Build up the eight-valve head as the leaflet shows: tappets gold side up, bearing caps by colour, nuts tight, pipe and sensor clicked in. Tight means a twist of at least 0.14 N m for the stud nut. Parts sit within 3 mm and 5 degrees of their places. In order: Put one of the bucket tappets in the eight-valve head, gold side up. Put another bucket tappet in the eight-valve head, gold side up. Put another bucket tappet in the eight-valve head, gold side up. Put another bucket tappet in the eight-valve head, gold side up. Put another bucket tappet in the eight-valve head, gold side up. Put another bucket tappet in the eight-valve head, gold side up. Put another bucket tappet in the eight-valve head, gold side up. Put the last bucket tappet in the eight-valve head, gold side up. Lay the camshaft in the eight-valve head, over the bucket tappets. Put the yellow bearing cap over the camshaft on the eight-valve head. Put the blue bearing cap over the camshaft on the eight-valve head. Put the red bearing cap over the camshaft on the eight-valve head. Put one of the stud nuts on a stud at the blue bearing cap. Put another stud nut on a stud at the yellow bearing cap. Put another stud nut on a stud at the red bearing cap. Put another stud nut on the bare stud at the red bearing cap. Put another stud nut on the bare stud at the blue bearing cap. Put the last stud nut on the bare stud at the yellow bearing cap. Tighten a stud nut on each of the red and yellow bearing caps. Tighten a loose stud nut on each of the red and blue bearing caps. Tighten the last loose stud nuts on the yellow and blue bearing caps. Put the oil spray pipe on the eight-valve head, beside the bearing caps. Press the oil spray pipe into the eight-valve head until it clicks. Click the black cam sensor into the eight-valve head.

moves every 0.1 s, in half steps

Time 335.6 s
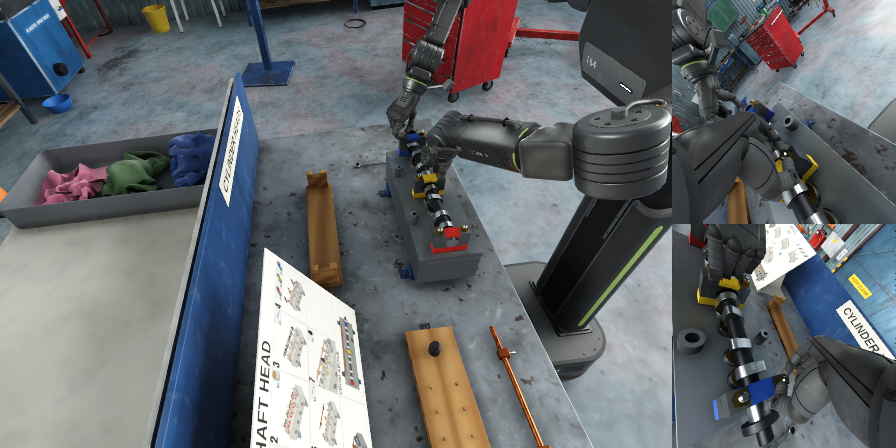C548 R535652464502600502420503440003t514529589i515551592m505537553r492534548l482534543e589579538 L551652421499600498485498401003t516473590i515451591m505463554r492466549l482467544e582580341

R501496503498636506500i501492496 L506496502504634498500t499497499i501504498m500499499
R501496503497610508500t500501500i500497499 L506496502504608498500t500499500i500502500m500500501r500501500
R503496499498564506500t499500500i499501500 L506496502502562497500t501501500i500499500r500501501l500501500
R501496498499488504500t499499500i500502500 L502496501501488498500t501502500e501498496
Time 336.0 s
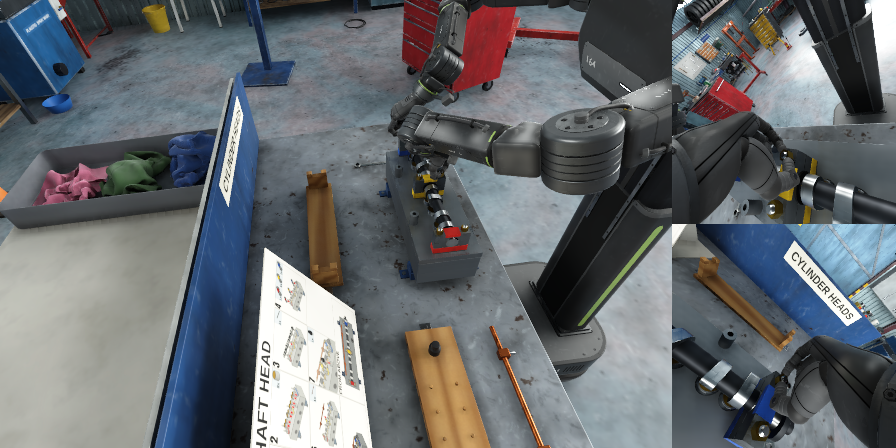C548 R535651465500600500400500497003t514528590i515550592m505537553r492535548l482534543e585586534 L551652421499600500431500427004t516473590i515450592m505463554r492467548l482466544e578586352

R501498498499422502500t500498500i500503500e523474527 L500498500500422500500t500502500i500498500
R501498498500378500500t500497500i500503500 L501498498500380500500t499502500i499497500
R502498497498362499500t499496500i499504500e513440521 L502496497501364498500t499504500i499496500
R501494496496374502500t499498500i499504500m500499501r500500501l500500501 L504496498503374499500t499502500i499496500m500501503r500500503l500500502
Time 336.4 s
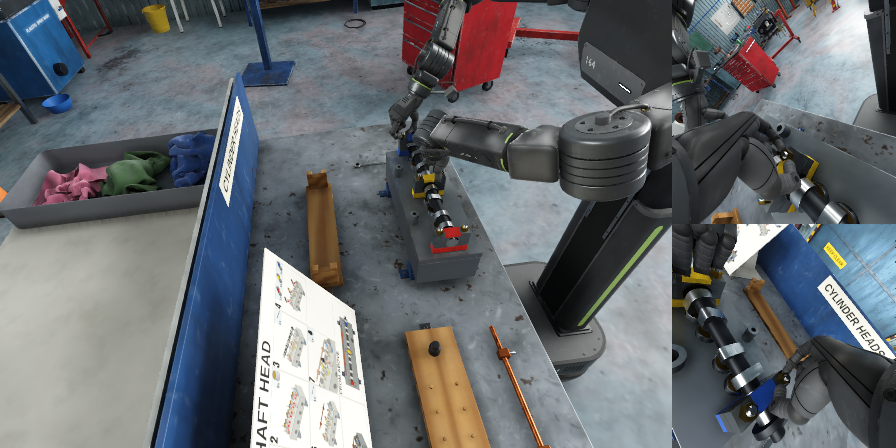C548 R536652465502600502415503447009t514524590i515555592m505537553r492535548l482534543e588580538 L551652421499600498476498403009t516476590i515447592m505463554r492467549l482467544e581581342

R495490497494396506500t500499500e484450492 L504496498504394501500m500500505l500501503e504410486
R491490499494412506500m500499503r500500502e486482488 L504496498504412501500m500500505l500500505e497412508
R493494500497418505500i500500499m500500505l500500503e491520489 L507496500506420499500t499500501m500500505r500500502e504466493
R497496498498406503500t500500501m500500505r500500502l500499503 L509498501504408498500
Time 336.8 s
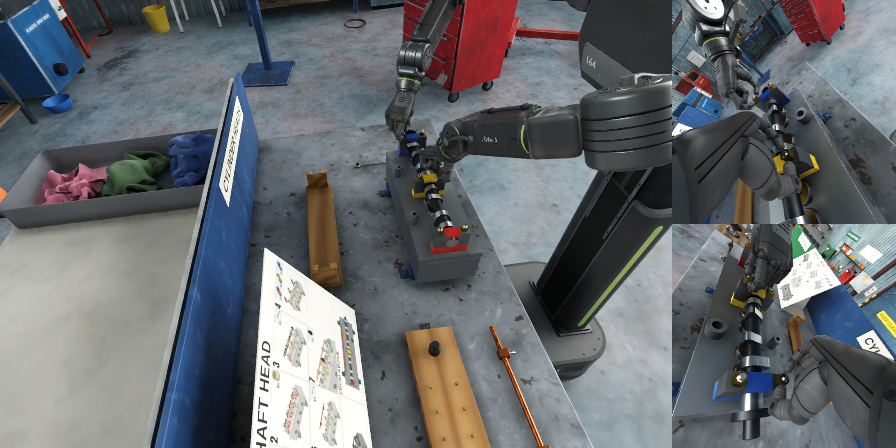C548 R534652465500600501455501411010t514523590i514557592m505536556r492534550l482534545e587576537 L551652421500600498531498405011t515477590i514444592m505463560r492467552l482467548e582569341

R503496495497390501500i500499500m500501506r500499506l500499505 L506498499503390499500i500501499m500500503r500499503l500500502
R506496492496372499500t501504501i501495500 L498496496502370504500t500495500i501505500
R507494490496358499500 L493492496503356507500
R506496492496376499500i501495500e442528421 L493492496504372508500i500504500
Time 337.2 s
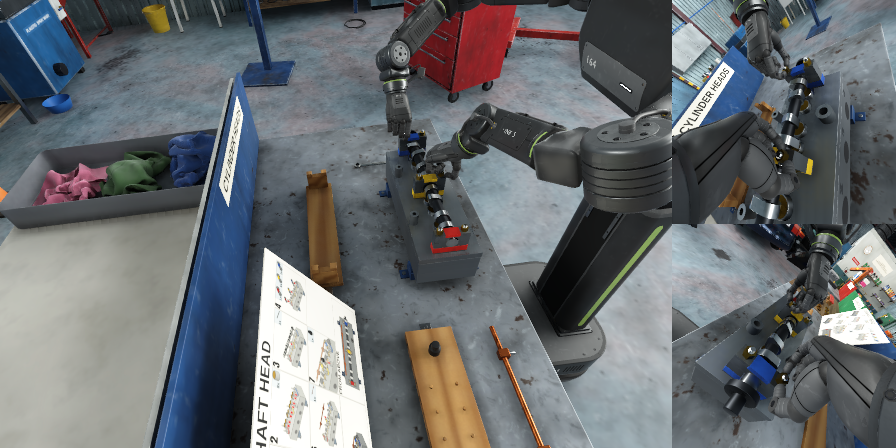C548 R535652464500600501519502402006t514526591i515553592m505537562r492533555l482533550e582584530 L552652420503600498582497442006t515474591i515448592m505463563r492466555l482467550e584583337

R505496496496412499500t500502500i500497500e456510439 L497492498503410507500t500498500i500501500
Rt500503497i500495497r500500499 Lt500500499
R504496498500488500500t502514491i503486490m500500498r500500498l501500498 L503498499501486503500t501491495i502511494m500500498r500500499l501500499
R503498499502532501500t503522484i505479483m500500497r500500497 L502498501499532502500t502481488i504519487m500500497r499500497l501500498e504484486
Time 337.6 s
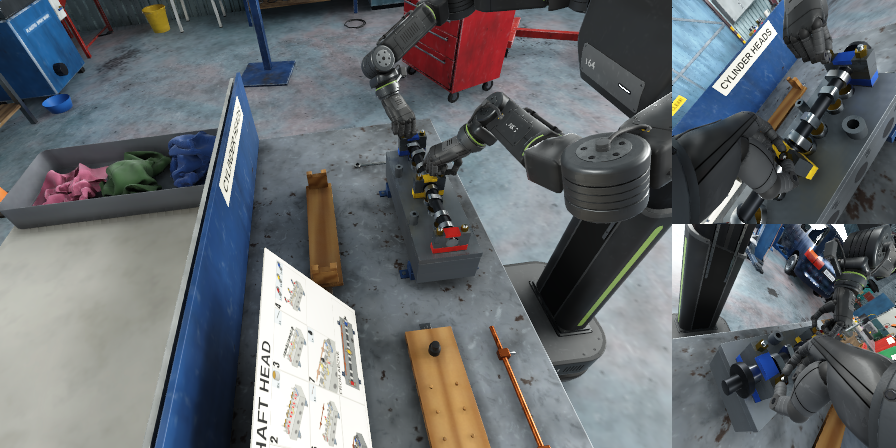C548 R535651464500600499553499415003t515527590i515550591m505537562r492533555l482533550e577585523 L551652420500600500597500476005t515474591i515449592m506463563r492466555l482467550e583589341

R500498500502580501500t503522486 L502500501500580500500t503480487i505519486
R502498501500616500500i505479485m500500497r500500497l500500498 L502500501498616499500t503483489i504516489m500500497l501500498e510432463
R501498503500632500500t502520488i504480487 L504500501501632498500t503481489i504517489r500500498l501500498
R502498501498628499500t501516491i503483490m500500497r500500498l500500498 L504500501503630499500t502484491i503516491m500500497r500500498
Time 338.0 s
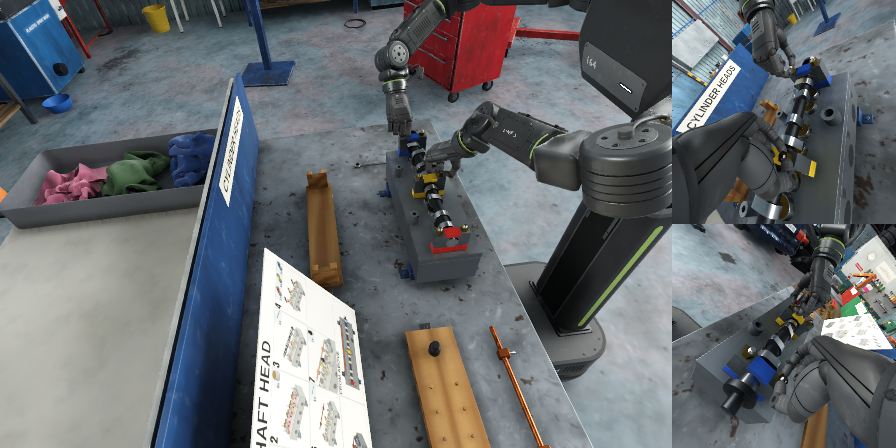C548 R534651464499600502504502400002t516528590i515550591m506537558r492533552l482533547e583582532 L552652421502600498572498431003t514472590i515451591m506463558r491466552l483467548e584581337

R502498501497612501500t500513493i502486492r500500498l501501498 L500498500503610502500t503487493i503514492r500500498l500500498
R504498501494596501500t499509495i502489494m500500497r499500498e517476518 L496496499504592505500t503490495i502513493m500500497r500500498l500500498e487462523
R504498501496586502500t498506496i500492496r499500498l500500498e512486511 L494496501504580505500t504493497i502510495r500500498e499534502
R507500500497588501500t499504498i499494497m500500498r500501498l500500498 L496496502503588502500t502495498i500508496m500500498r500499498l500500498
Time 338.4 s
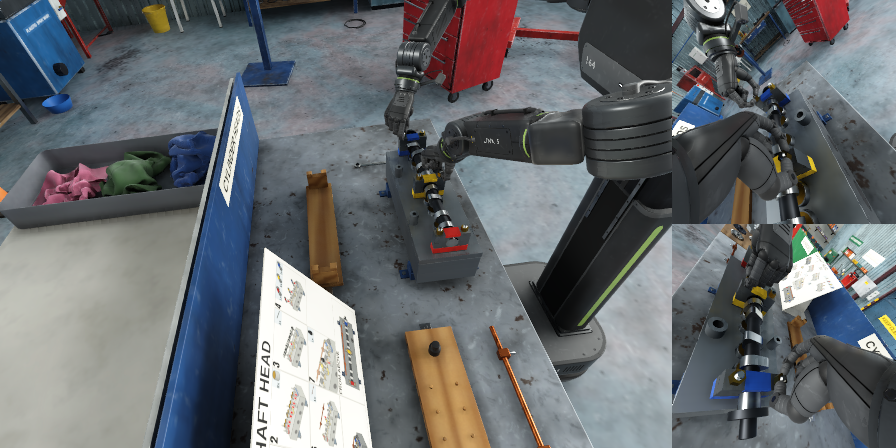C548 R534651465500600501448501414002t515528590i517550592m506537555r492533549l483534545e588578538 L551652421501600499523498403002t514472590i519452592m506463555r492466550l482467545e582572339

R506500499497600501500t500503499i499495498m500501498 L501496503502602501500t502497498i497505497m500500498r500499498l500499498
R504498501499616502500r500501499l500501499e497536493 L503498502503618499500t500498499i498503498m500499498l500499499
R502498501498632503500i501493497r499501499 L503498502504632498500m500499500r500499500l500499500
R501496503498632506500t501502499i501495498r500501500 L503496502504630498500t499498499i500502499m500500501e468534587
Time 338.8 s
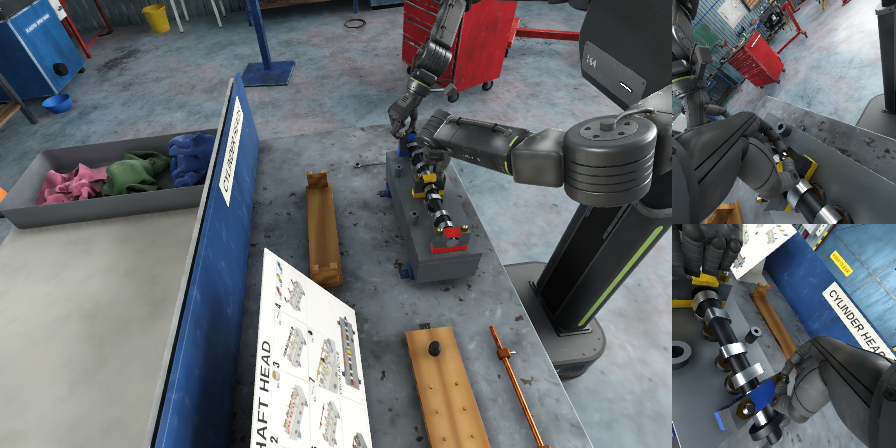C548 R535652465502600501409503458003t514529590i515551592m506538553r492534548l482534543e588582537 L551652421499600498463498407004t516473590i515451591m506463553r492465548l482466544e581584344

R502496501498602506500t500501500i500499500r500500501l500499500 L503496502504600498500t500499500i501501500
R502496501499550504500t500499500i500501500 L503496502501548498500t500501500i501500500m500501500r500501500l500501500
R501498498501474503500t500499500i500502500r500499500 L503498499500474500500t500501500i500499500e504490483
R501498498502412501500t500498500i500503500m500500501e523472527 L501498498498412499500t500502500i500498500
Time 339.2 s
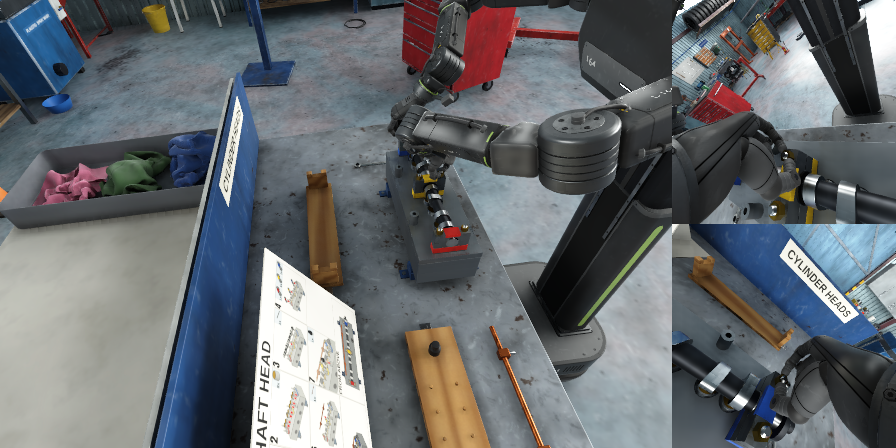C548 R535651465500600500400500493005t514527590i516551592m506538553r492534548l482533543e586585534 L551652422500600500434500425005t516474590i516450592m506463554r492466548l482467544e578586351

R502498497500372500500t500497500i500503500 L502498497500374500500t500502500i500497500
R502496497499362502500t499496500i499504500e507438514 L502496497502364501500t500504500i500496500
R499494497495380504500t500497500m500499503r500500502l500500502e499454504 L502496497504378501500t499502500i499496500m500500502r500500502l501500501e514418461
R493492500494404506500r500500503e483452489 L503494499504400501500m500500505
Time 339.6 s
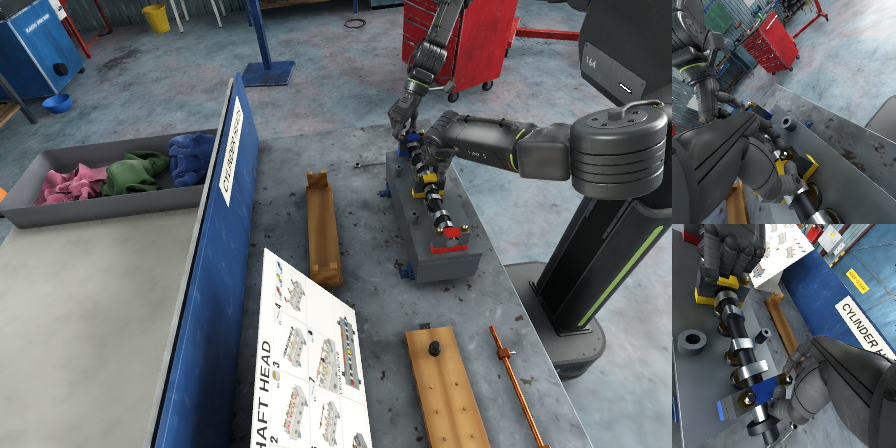C548 R536652464502600502423503436010t514524590i515555592m506538554r492534548l482533543e588578538 L551652421499600498489498401010t516477590i516447592m506463554r492466548l482467544e582577340

R493492500495420504500m500499504r500499503e486484488 L503496499504418501500m500500505r500500504l500500503e493402522
R493494500498426503500m500500505r500500502l501500504e489520488 L507496500504426498500t499499500m500500505l500500503e501456503
R498496496499412502500m500500505r500500502e496530492 L512498501504416498500m500500504l500501503e518548466
R503496495497392501500r500500502l500500502 L506498499503394499500r500500502l500500501
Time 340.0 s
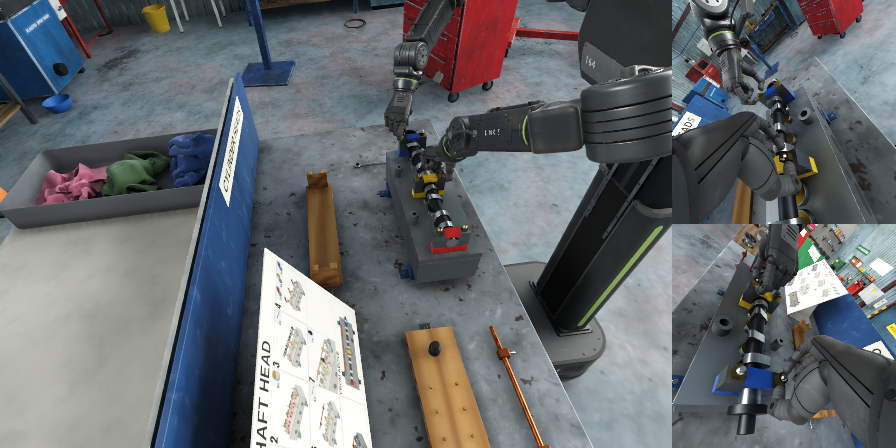C548 R534652465500600501465501406011t514523590i515556592m506537560r492534552l482533548e587578536 L552652421501600498540498409010t515477590i515445592m506464561r492466552l482467548e582569340

R506496492497374501500t500505500i500494499m500500502r500500504l500500503 L499496494502372504500t499495500i500505500r500500503l500500503
R505496489496358499500 L490492493503356507500t500495500e504602508
R506496492496374499500 L492492494503370507500i500505500e492576533
R503496495496410499500i500501500 L494492498503406507500i500501499
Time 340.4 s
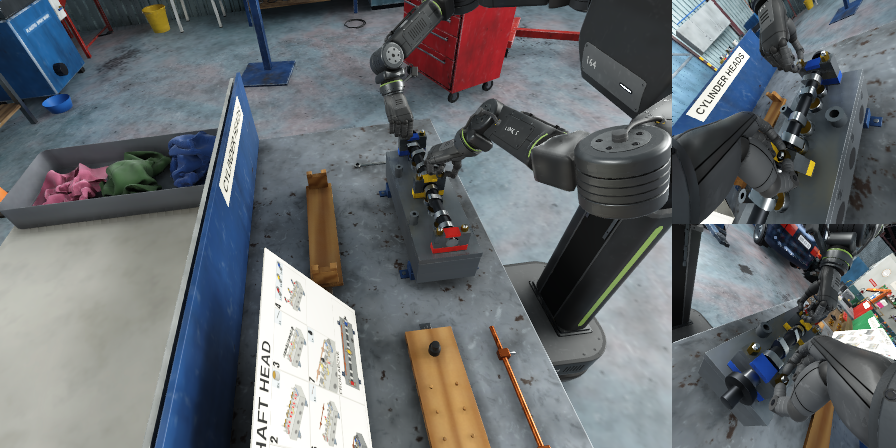C548 R535652464500600501535501406005t514527590i515552592m506537562r492533556l482533550e579584527 L552652420502600499590498457004t515473590i515448592m506464562r492466555l482468550e584585339

R504496498t501507496i502491495m500500499r500500499l500500499 Lt500503500i500501499
R504496498500484500500t502517490i504482488m500500497r500500497l500500498 L503496499501484503500t501491495i502511494m500500499r500500499l501500499
R504498498500526500500t504523483i506477482 L503500499499526502500t502480488i504519487m500500497r500500497l501500498
R503498499502574501500t503522485i505479484m500500497r500500497l501500498 L503500499500574500500t504474482i506522482e512466467
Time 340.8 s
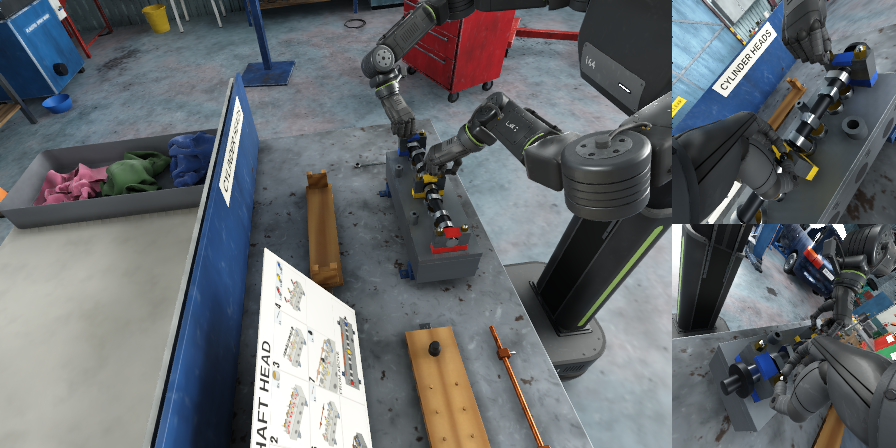C548 R535651464500600499552499415002t515528590i515550591m506537560r492534554l482533549e577585524 L551651421500600500597500476004t515474590i515451591m506464561r492466555l482467550e583588341

R503498502502612501500i505479485m500500497l501500498 L503500499498612499500t503478486i504519486m500500497l501500498
R502498504502632501500t502520488i505480487r500500498e554470570 L504502501498632499500t504478486i504520486m500500497r500500498l501500498e501412481
R502500504497632501500t501516490i503484490m500500497r500500498l500500498 L504502501502632501500t504481488i504518489r500500498
R503500502496614499500t501512493i503487493r500500498l500500498e528474533 L501500498503614502500t504485491i503515491m500500497r500500498l500500498e481400533
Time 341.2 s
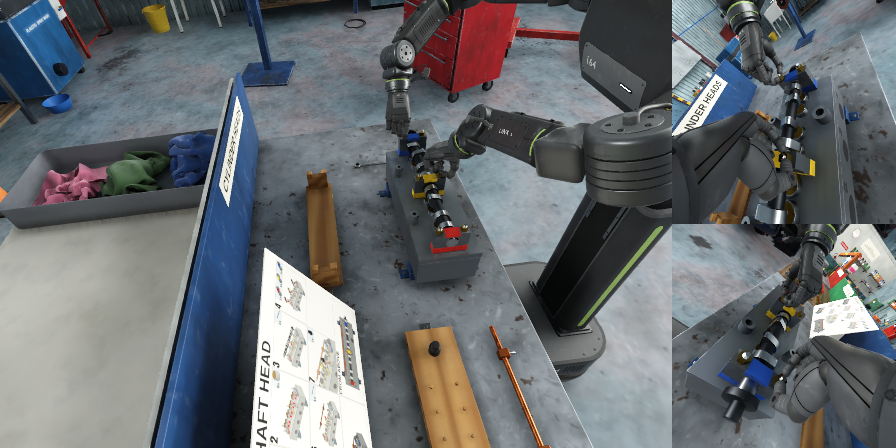C548 R534651464500600503488502401002t516529590i515550591m506537556r492533551l483533547e585581534 L552652421502600498559497420002t512472590i516450591m506464557r492466552l483467547e583576337

R504500501494598501500t500508495i502490495m500500498r500500498e519466522 L496498499505594503500t504489494i502513494r500500498l500500498e488458521
R504498501494586501500t499505497i501493497m500500498r500500498l500500498 L494498501504580505500t504493496i502510495m500500498r500500498l500500498
R507500500497588501500t498503498i501494498 L494498501503586502500t502495498i501507497m500500498r500500498l500500498e505582496
R507500497497600501500m500501498r499501499l500501498e510526507 L499498502502600501500t501496498i500505497m500499498r500499498l500499498
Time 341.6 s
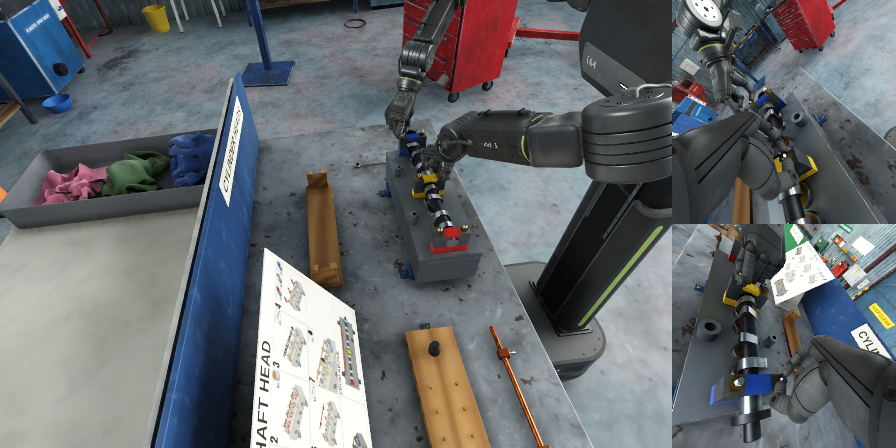C548 R534651465500600501440501420002t515528590i515550592m506537554r492533549l482533544e588577538 L551652421500600498513498401003t516473590i516451591m506464554r492466549l483467545e582574339

R506500499499616502500i501494497 L502498501503616499500t499497499i500504498l500499499
R504498501498632503500t501504499i502492496 L505498503504632498500e472558570
R501496503498632506500t502505499i502491495r500501499l500501499 L505496503505632496500t499496498i501506497r499499499l500499500
R502494501497598508500t501507498i502488493e472530467 L505496503505598496500t500493497i502509496e473514576
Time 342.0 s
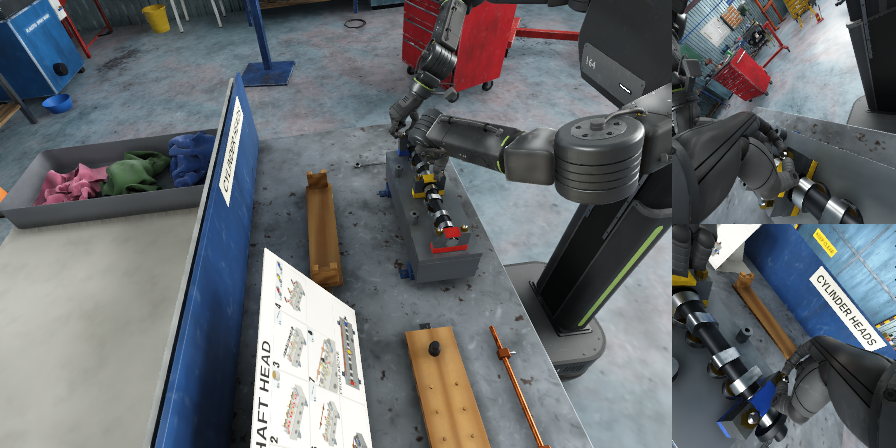C548 R535652465502600501403502475002t514529589i516551592m506538553r491534548l482534543e587584536 L551652421499600498449498414003t516473590i515451591m506463553r492465548l482466544e579585347

R503496499498556506500t501507497r500501499 L503496502504556498500
R503496499i502489494r500501500 Lt500491496i502510495r500499499l500499499
Rt501507497i502490494 Lt500492497i501509495
Ri502491495r500501500 Lt500493497i500508496
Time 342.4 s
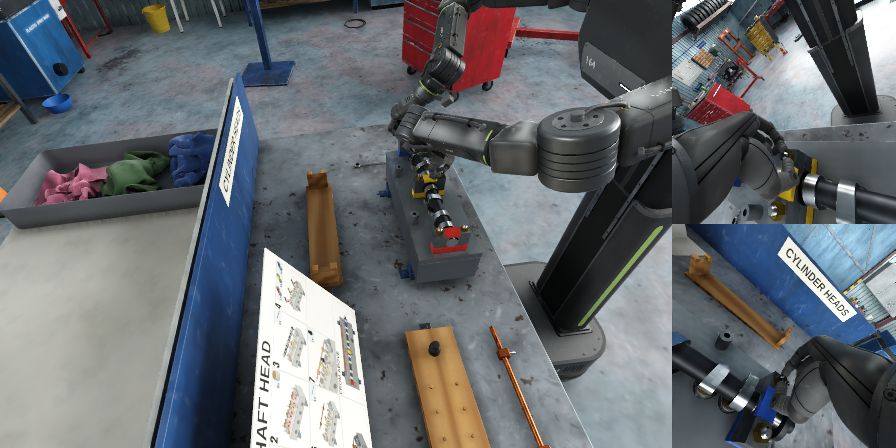C548 R535651465500600500400500499003t515528590i515550592m506538553r492535547l482535542e585586533 L552652421500600500430500429003t515473590i516452592m506463553r491464547l482465543e578586352

Rt500505498i502492495 Lt500497499i500505498
Rt500504499i501493496 Li501504498r500500501l500500501
R501498498500504500500t500502499i500496498 L502498501500504500500t500498499i501502499
R503500499500508500500t500499500i499500500 L503500499500508500500t499500500i500499500r500500499l500500499
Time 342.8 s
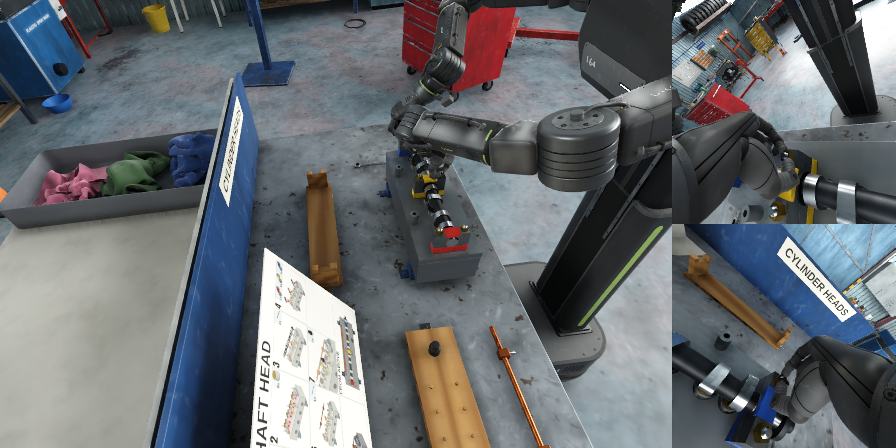C548 R535651465500600500400500499003t515528590i515550592m506538553r492536547l482535542e585586533 L552652421500600500429500430004t516473590i516452592m506463553r492464547l481465543e577586353

R501500498500480500500i500501500 L503500499500480500500t500501500r500500499l500500499
R501502498500432500500t500498500i500502500 L501500498500432500500t500502500i500498500e517490449
R501500498500388500500t500498500i500503500 L499500497500388500500t500502500i500498500
R504500498500364500500t500496500i500504500e523450530 L499498497500364500500t499504500i499496500e530452419
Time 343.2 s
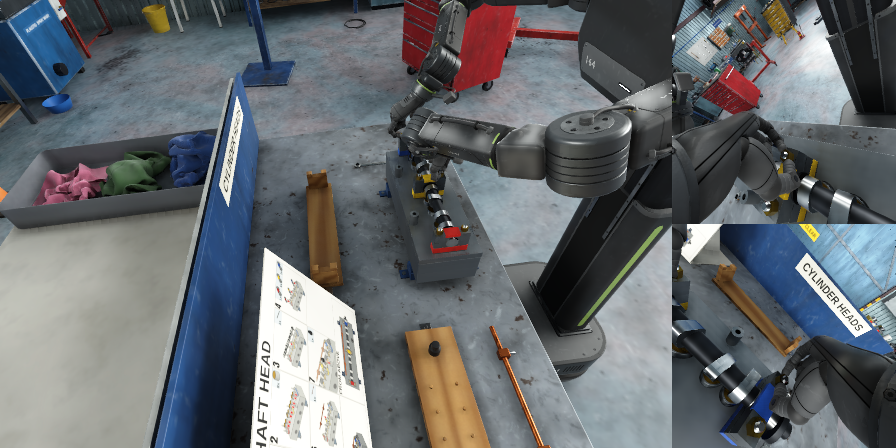C548 R535652465501600501404502472006t515526590i515552592m506538553r492536547l482535542e587584536 L551652421500600499451499413007t516475590i516449592m506463553r492464546l481465542e579584347

R502496497496368502500e500436507 L502498497502368501500t499503500i499495500m500501504r500501503l501501503
R498492499495388504500t500498500i499502499 L504496498504386501500t499501500m500501506l500501502
R493490500494408506500 L504496498506406502500m500501506r500501506l501502505
R490492501497420505500i500502500m500499504r500500502l500500502e489508491 L506496499506418499500m500500505r500501503l500501502e501444498
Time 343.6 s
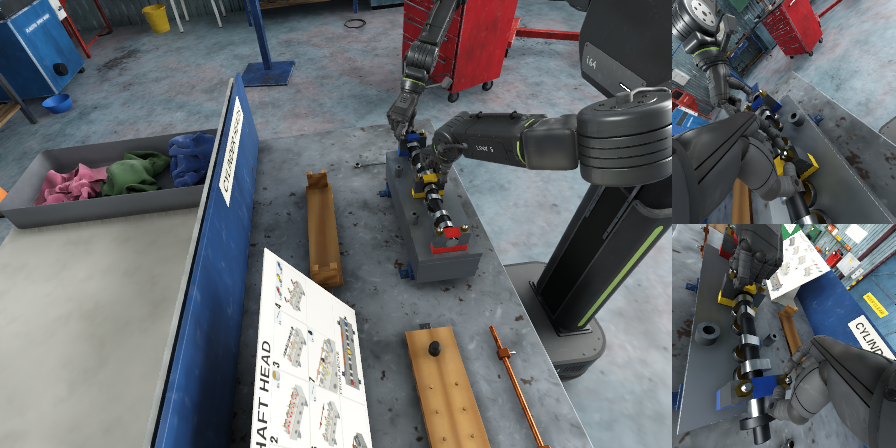C548 R535652464501600501442502418011t514523590i514555592m506538553r492536547l482535542e587575537 L551652421499600498516498401011t515478590i515445592m506464558r492465550l482466545e582572341

R494496498498414503500i500501500m500500505r500499503l500499502e488540485 L509496501504414498500l501502503e514516476
R501496496497396501500m500500505r500497504l501498505e493538488 L509498501504398498500m500500503r500500502l501501502e523582462
R504496493496378499500t500503501i500496500m500499507r500498507l501498506 L501496498503378502500t500496500i500504500r500500504l500500503e521606473
R507494490496362499500t500504501i500495500 L493494496503360507500t500495500i500505500l500499502
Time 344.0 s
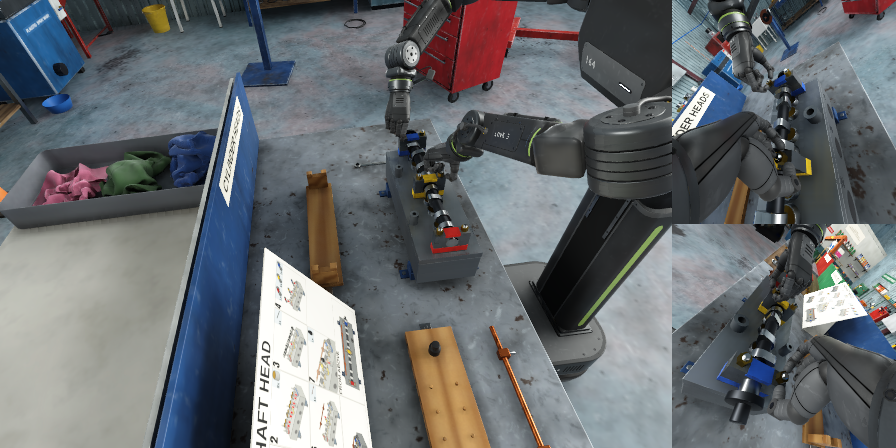C548 R534652465500600502492502400010t514524590i514555592m506537559r492533552l482533547e585580534 L553653421503600498563497422010t514477590i515445592m506464562r492466554l482468549e584578337

R507496490496364499500i501495500l500500503 L492492494503362507500i500505500e494582530
R504496493496396499500t500503500i500500499 L495492497503394507500t500497500
R504496498496438499500t500500499i500499499 L498494499501436506500i500500499
R504498498500476500500t501509494i502489494m500500498r500500498l500500499 L501496498501474503500t501496497i502507496m499499499r500500499
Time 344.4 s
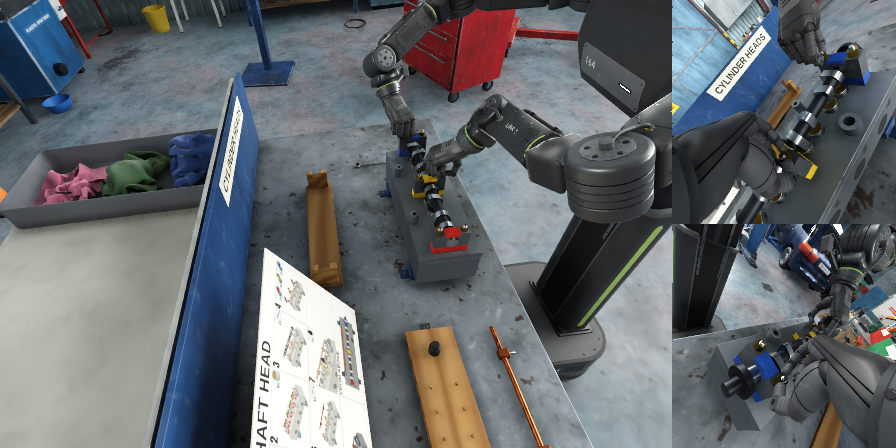C548 R535652464500600499551499414005t515527591i515552591m506536563r492534556l482533550e577585524 L551652420501600500596500473004t514474591i515449592m506464562r492466556l482467550e583589341

R504498498500512500500t503519488i505480487m500500497l500500498 L503498499499510502500t502485491i503516490m500500498r500500497l500500498
R501498498502560501500t503523484i505478483r500500497 L501498498500560500500t504477484i505522484m500500497
R502498501502602501500t503523485i505479484m500500497l501500498 L502500501498604499500t503479487i504519487m500500497l501500498e512444460
R501498503502628501500i505479485m500500497r500500498l501501498 L503500502498628499500t503480488i503518488m500500497r500500498l501499498
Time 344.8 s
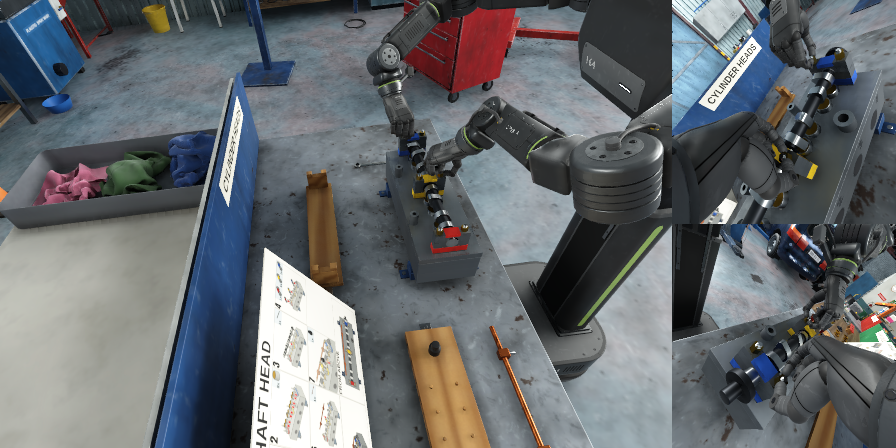C548 R535652464499600500530501405002t515528590i516549591m506536559r492534553l482533548e580584528 L551652421501600500588499452003t515473590i516451591m505464559r492466553l482467548e584586338

R501500503500634500500t502520488i504481488r500500498 L504500501500634500500t502484491i503516491m500500497r500500498
R501500503497620501500t502516490i504483490m500500497r500500498l500500498e534458542 L503500499504620501500t502487493i503514493r500500498l500500498
R503500502494602501500t501512493i503487493r500500498l500500498 L498498499505600503500t502492495i502511494m500500497r500500498l500500498
R504500501494590501500t499509495i502490495m500500497r500500498 L493498500504584505500t503495497i502509495r500500498
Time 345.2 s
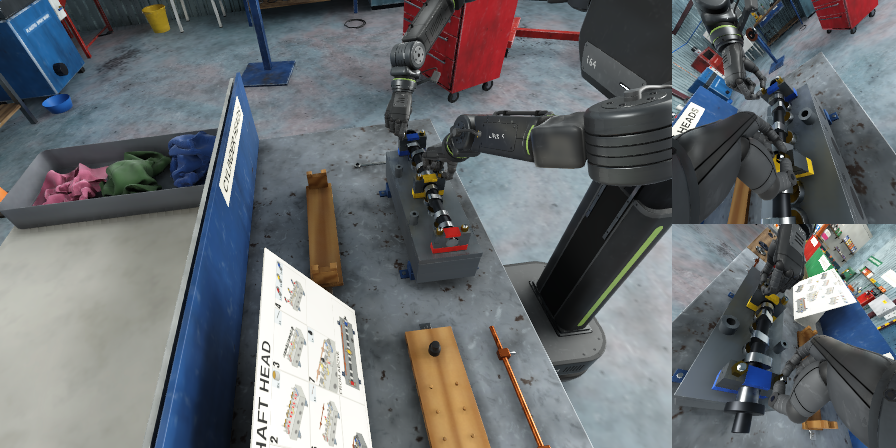C548 R534651464500600502463502407002t517528590i515549591m506536556r492534550l482533546e587578536 L552652421502600499537498407002t513472590i515450592m505464556r492466551l482466546e582571339

R506500499496588499500t498505497i501494497r500500498l500500498 L493498500502584504500t502498499i501507497m500500498r500500498l500500498
R506500499497598501500t498503498i501495498m500501498r500501498 L496496502502598501500t500498499i501505497m500499498r500499498l500499498
R504500501499612502500t499502499i501495498l500501499 L501496503503614499500t498497499l500499499
R502498501499628504500t500502499i501493497m500501499l500501499 L503496502504630498500i501505498e480568559
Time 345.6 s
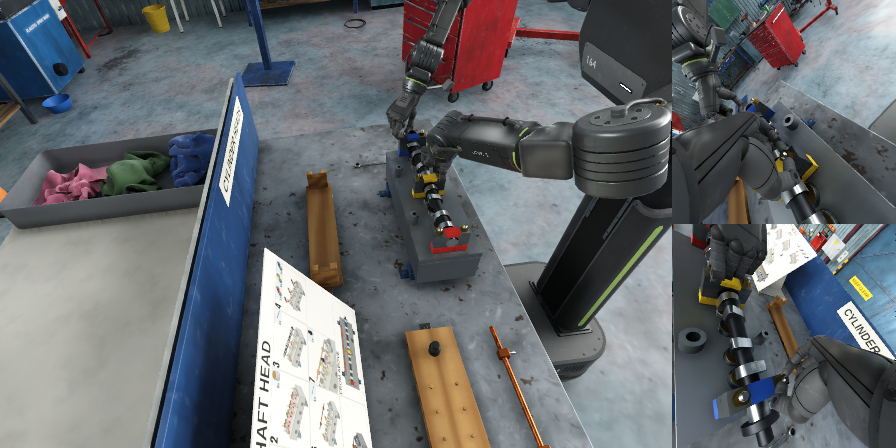C548 R535652464502600501426502432002t514529589i515551592m506537553r492534548l482533544e589579538 L551652421500600497495497400003t517473590i515451591m505463554r492465548l482466543e582580341

R501496503498638506500t501503499 L506496502504636498500
R502496501498612506500t500501500i500497499 L506496502505612496500t500499499i500502499
R502496501498570506500t500499500i500501500l500499500 Lt501501500i500500499
R501498498499496504500i500502500m500499501 L504496501503496499500t501502500i500499500e498496499
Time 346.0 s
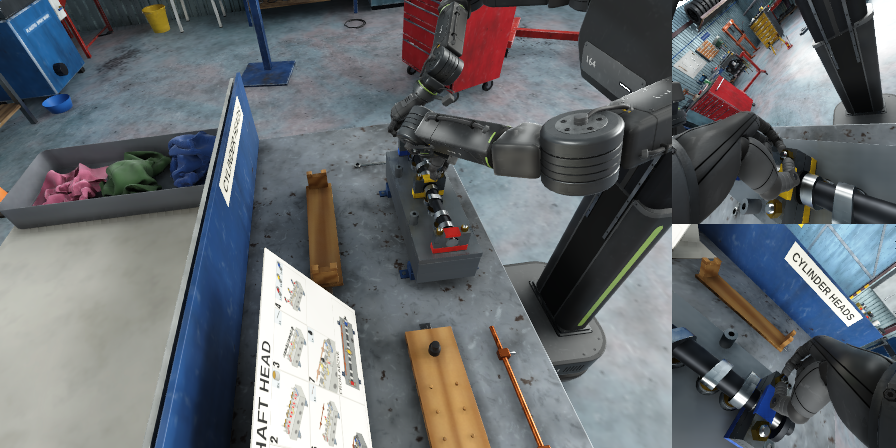C548 R535652465500600500400500496004t514527590i515550592m506537553r492534548l482534543e585586534 L551652421500600500432500427004t516473590i515450592m505463553r492465548l482465544e578586352

R501498498502428501500t500499500i500503500e521478526 L503498499500428500500t501502500i500498500e516484451
R502498497500380500500t500498500i500503500 L501498498500382500500t500503500i500497500
R504496498500362500500t499496500i499504500e514440522 L499496497502364501500t500504500i500496500e528446425
R499494497496372502500t500497500r500500501l500500501 L502496497504372501500t499502500i499496500m500501504r500501502l500500501
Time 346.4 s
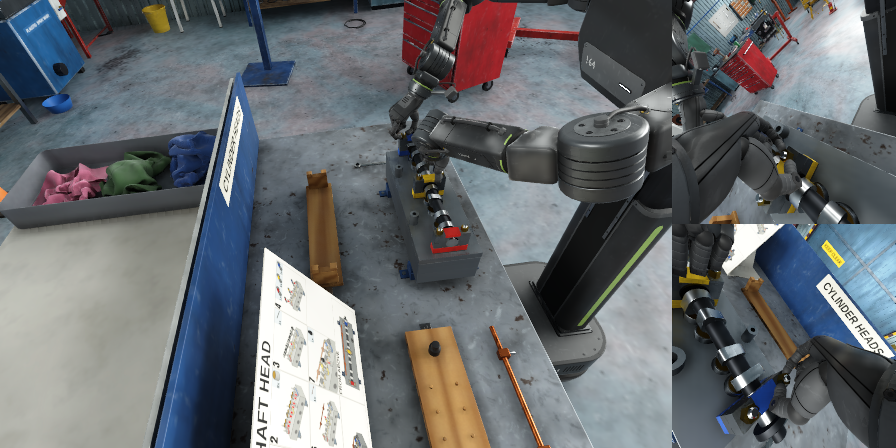C548 R536652464502600502414503449008t514525590i515554592m506536554r492534548l482533543e588581538 L551652421499600497474497403009t517477590i515447592m505463553r492465548l482465544e581582343

R496492499495394504500t500499500 L503494499504392501500t498500500m500501506r500502503l501502503
R491492499494412506500m500500503r500499503l501500503 L506496499506410499500m500501506r500501505l500502504
R493494500497420505500m500500505r500499504e489520488 L507496500506420499500m500500505l500500503e502460497
R497496498498408503500t500499501m500500505l500500502e496526492 L510498499504410498500l500500503e516536472
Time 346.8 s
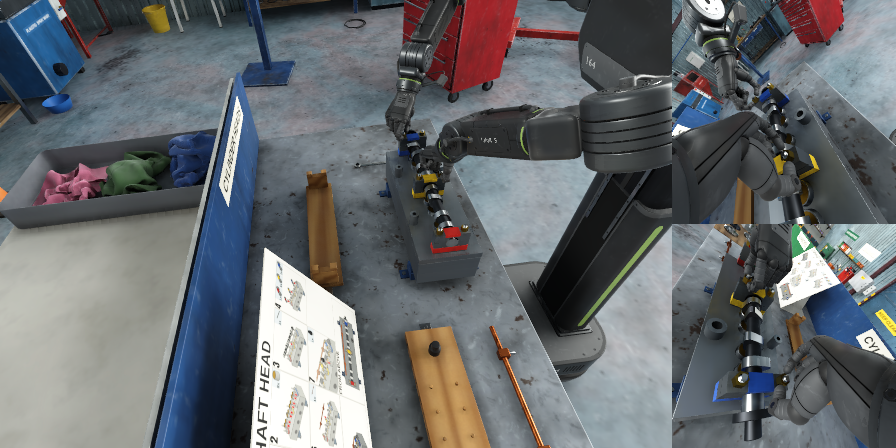C548 R535652465500600501454501411009t514524590i514556592m506536556r492534551l482533546e587576537 L551652421500600498530498405010t515477590i514444592m505464560r492467553l482467547e582569341

R502496497497390501500m500500505l500500501e475554469 L506498499503392499500r500500502e523590462
R504496491496372499500t501504501i501495500m499500504r500500504l500499504 L498496496502372504500t500495500i501505500m500500501r500500502l500501502
R505496489496358499500 L492494494503356507500e503598514
R506494492496374499500i501495500 L493492496504370508500i501505500l500500501e492574533
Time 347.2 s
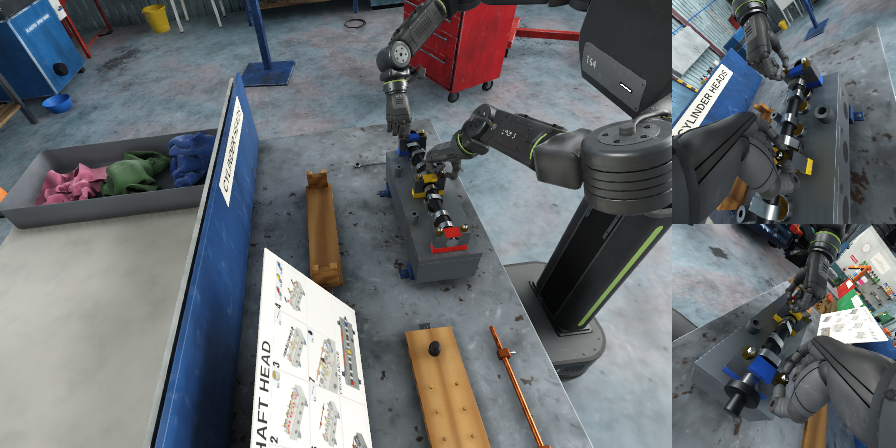C548 R534652464500600501517501402006t515526591i515553592m505536562r492533555l482532549e582584530 L552653420502600498581497441005t515474590i515448592m505464562r492466555l482468550e584583337

R505494496496410499500t500502500i500499500 L497492498503406507500i500501500
R504496498t500503497i501495497r499501499l500501500 Lt500499498i500505497
R504498498500484500500t502513492i503486491m500500498r500500498l500500498 L501496498501484503500t501487492i502514491m500500498r500500498l500500498
R504498498500526500500t503522485i505479484m501500497r500500497l501500498 L503498499499526502500t503478485i505521484m500500497l501500498
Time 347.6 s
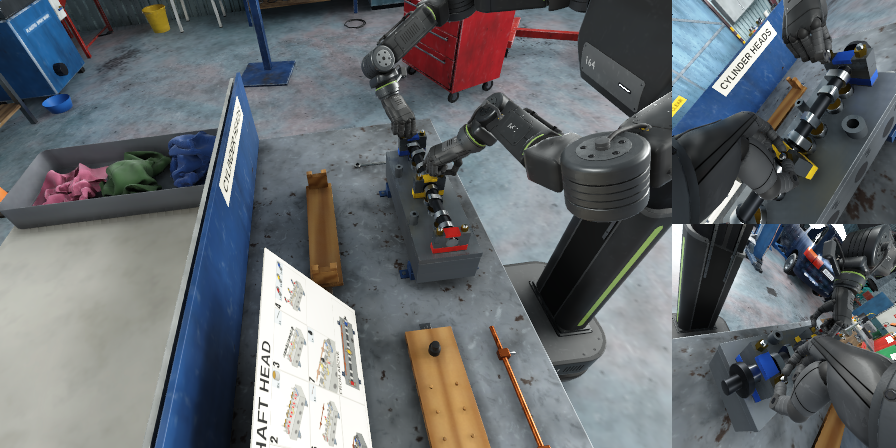C548 R535651464500600499553499415003t515528590i515550591m505536562r492534555l482533550e577586524 L551652420500600500597500476004t515474590i515450591m505464562r492466555l482467550e583589341

R503498499502574501500t503522485i505479484l501500498e530488544 L502500501500574500500t502481489i503517488r500500497
R502498501502612501500t502522486i505479485m500500497r500500498l501500498 L502500501498612499500t504482491i501516490m500500497l501499498
R501500503502632501500t502520488i505480487r500500498e553464569 L503500499498632499500m500500497r500500498
R501500503498630499500t501516490i503483489m500500497r500500498l500500498 L503500499503632499500t505484491i503515491r500500498l500500498
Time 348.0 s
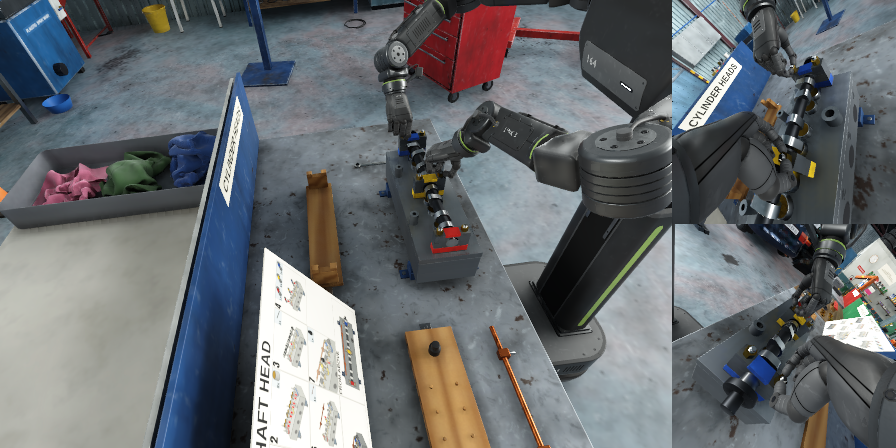C548 R534651464499600502506502400002t516528590i515550591m505536558r492533552l483533547e583583532 L552652421501600498574498433002t513472590i515451591m506464558r492466552l483467547e584581337

R502500501496616499500t501513493i503486492r500500498l500500498 L501500498504614501500t504487493i502513493m500500497r500500498l500500498
R504500501494598501500t499509495i502490495m500500497r500500498 L494498498505594503500t503492496i502511495r500500498
R504500501496588502500t498506497i501493497r500500498l500500498 L493496500504584505500t503494498i501509496m500500498r499500498l500500498
R507500500497590501500t498504498i501494498r500500498 L494496501502588504500t502495498i500508496m500499498r499499498
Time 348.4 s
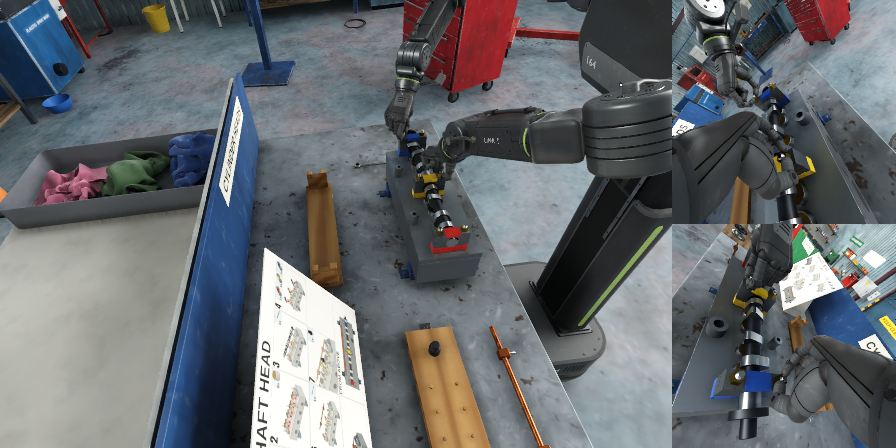C548 R534652465500600501449501414002t516528590i516550591m505536554r492533550l482533545e587577537 L552652421501600498524498403002t516472590i515451592m506464555r492466549l482467545e582571340

R506500499497602501500t499503498i500494497m500501499r500501498l500501499 L497496501503604502500t500496498i501506497l500499498
R503500499497618501500t500502499i500494497m500501499l500501499 L501496503503618499500t499497499i501504498r500499499
R502498501498632503500 L503496502504634498500t499498499r500499499e475562570
R501496503498632506500i501495498 L505496503505630496500t499499500i501503499r500499500
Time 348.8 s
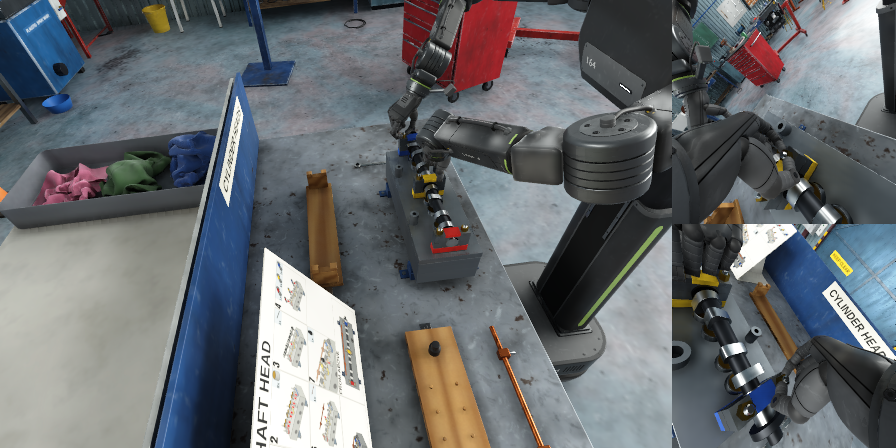C548 R535652464502600501413503450002t514529589i515551592m505537553r492534548l482534544e588582537 L551652421499600498473498404003t517472590i515450592m506463553r492465548l482466543e580583344

R501496503500602507500t500501500i500499500 L505496503505600496500t500499500i500501500r500500501
R502496501498550506500t500499500i500501500 L503496502504548498500t500501500i499500500l500500501e485506540
R501496498501474503500i500502500e508492510 L503498499503474499500t500501500i499499500r500501500
R501498498500410500500t500498500i500503500 L501498498500412500500t500502499i500498499
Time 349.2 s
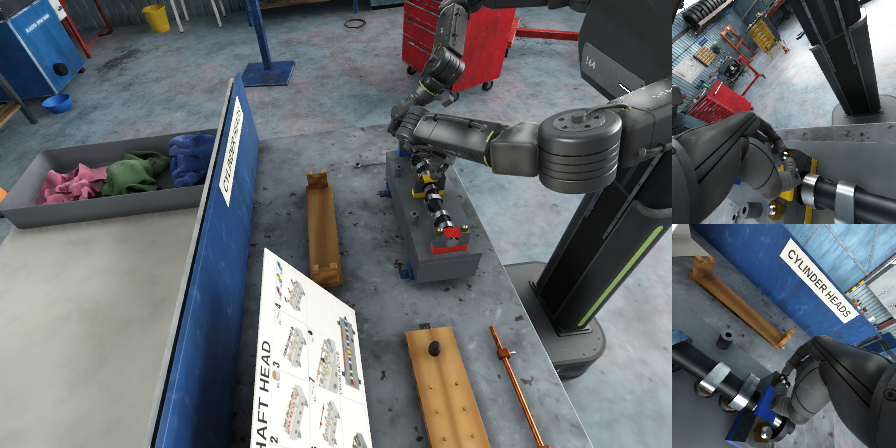C548 R535652465500600500400500493004t514527590i515551592m505537553r492534548l482534543e586586534 L551652421500600500434500425005t517474591i515450592m506463553r492465549l482466544e578585351

R502498497500372500500t500498500i500503500 L501498498500374500500t500503500i500497500
R502498497497362501500t499496500i499504500e509438516 L501498498502364501500t500504500i500496500e524444435
R499494497495378504500t499497500m500499503r500500502l500499502 L501496498504378501500t499502500i499496500m500501503r500500502l500501502
R493490500494400506500t500499500 L503494499506398502500t498501500m500500505r500500503l500501503
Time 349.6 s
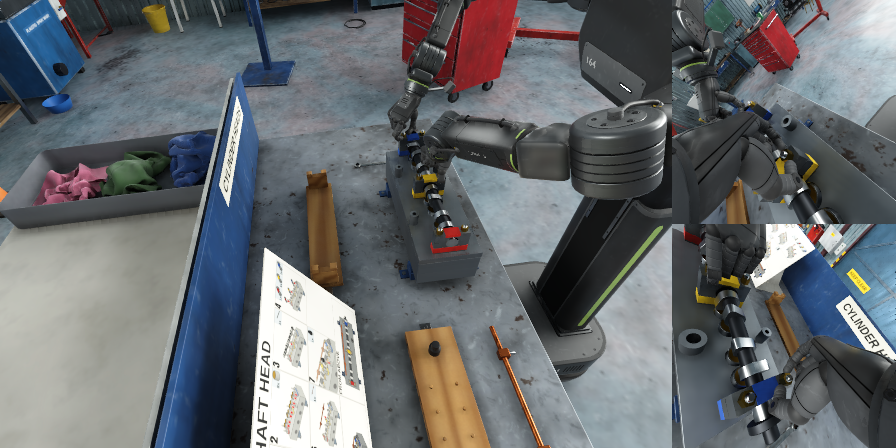C548 R536652464503600502429503430010t514524590i514556592m505537554r492534548l482534544e588578538 L551652421499600498498498400010t517477590i515446592m506463554r492466549l482466544e582577340

R491492499496416507500m500499504r500499502e488490489 L506496499506414499500m500500505e497420508
R494494498497418505500t501500501m500500505r500499502l500500501e492528490 L510496499504420498500m500500505r500499504l500500503e506482492
R499496497499404502500m500500505r500499503l500500501e496530492 L510498499504406498500m500500504r500500503e519556467
R503496495497386501500t500501501i500498500m500501505r499501505l500500505 L504496498502386501500t499499501i500502500m500500504r500500504l501501503e521598468
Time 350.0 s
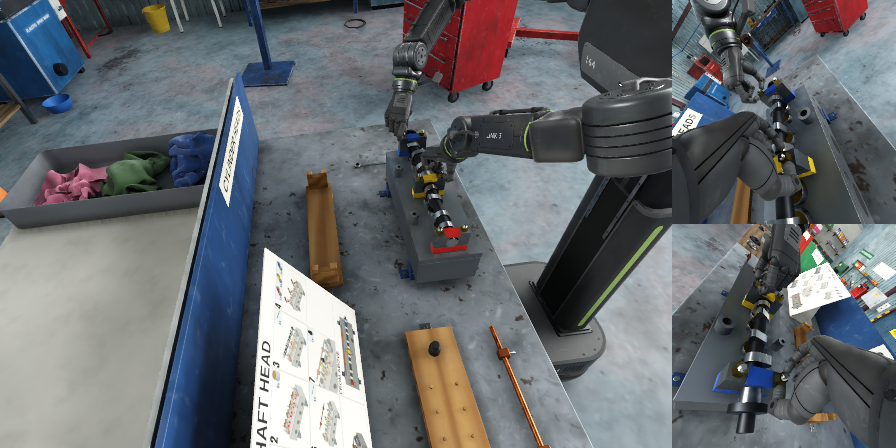C548 R534652465500600502469501405010t514524590i514556592m505536560r492533551l482533546e587579536 L552652421502600498544498410011t515477590i514444592m506463560r492466553l481467548e583572338

R504496491496368499500t500505500i501495500 L496494495502366504500t500495501i501505500
R505494489496358499500i501495500 L492492494503356507500t500495500i501505500e498592525
R506494492496382499500i500495500r500500501 L492492497504380508500i501504500e490566537
R505496496496422499500t500499499i500497498 L496494499503418507500i500501499
